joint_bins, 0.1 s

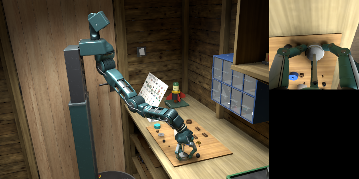R joints 52 49 49 21 -62 147, 479 -457 827, 0 0 -100, -92 39 0, 51, tips 0 -32 152, 30 17 152, -30 17 152. Torso joints 625. Base. Camera 139 -1608 1627, 7 94 -32, 99 -9 -5

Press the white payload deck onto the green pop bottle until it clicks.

128 129 131 128 124 129 62 128 128 128 128 128 128 128 128 128 128 128 128 128
